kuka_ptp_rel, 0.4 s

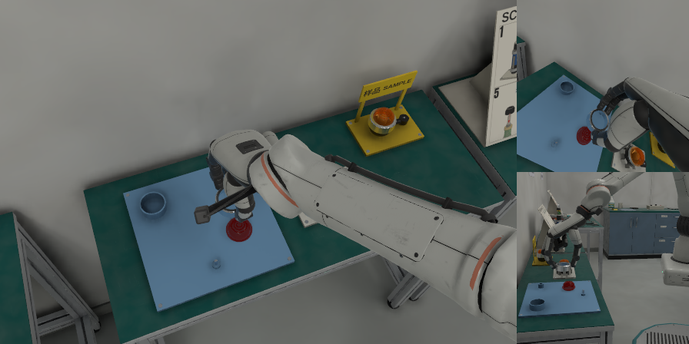R joints -39 18 103 -31 28 30, 581 398 110, -1 2 -100, 93 36 0, 50, tips 21 31 176, 34 103 178, 9 101 178, -15 61 79, -31 60 72. Torso joints 396. Camera 147 393 880, 53 -4 -84, -2 -100 4

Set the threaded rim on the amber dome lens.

PTP_REL {A1 2.25, A2 -0.30, A3 0.49, A4 -20.02, A5 15.98, A6 30.50}
GRIP(35.2)
